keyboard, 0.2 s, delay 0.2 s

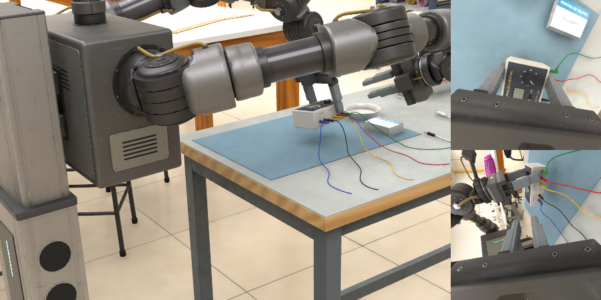R 306 402 1455, -75 38 54, 40 91 -9, 20. L 226 484 1602, 28 96 8, 66 -12 -74, 70. Base. Camera 561, -2 34 94, 100 5 0

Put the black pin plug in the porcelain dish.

R> a5 f6 w7 q1 L> d2 r9 s3 k3 l3 x10
